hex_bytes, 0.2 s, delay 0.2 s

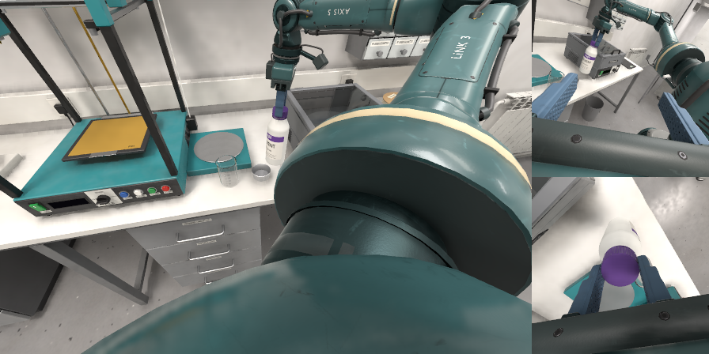R 41 276 537, -6 100 -1, -21 -2 -98, 42. L -341 143 44, 74 7 67, 66 -20 -72, 100. Camera 1415, 0 72 69, 100 0 0

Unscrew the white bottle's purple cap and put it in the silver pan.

67DA057677E37365E9B48800800800800800800174
